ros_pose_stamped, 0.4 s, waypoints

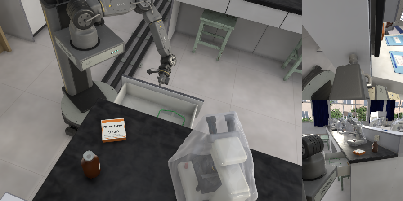R 487 191 86, 50 -79 -35, 18 -29 94, 40. Camera 1067 -474 1094, -43 46 -78, 64 76 9
pose: {position: {x: 0.4867, y: 0.1915, z: 0.0861}, orientation: {x: 0.788, y: 0.228, z: 0.160, w: 0.549}}
gripper: {position: 0.0400}

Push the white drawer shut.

pose: {position: {x: 0.5317, y: 0.1155, z: 0.0877}, orientation: {x: 0.788, y: 0.228, z: 0.160, w: 0.550}}
